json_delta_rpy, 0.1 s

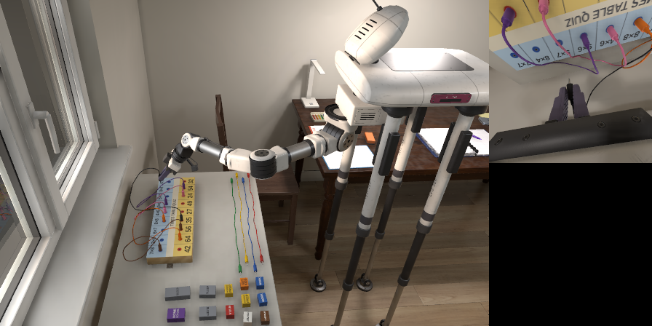R 958 -82 916, 61 -1 -79, 2 100 0, 11. Base. Camera 735 1275 1907, -8 -82 -56, -100 8 2

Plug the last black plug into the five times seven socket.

{"arm": {"position": {"x": -5.8, "y": -1.7, "z": -16.7}, "grip": 0.00}}
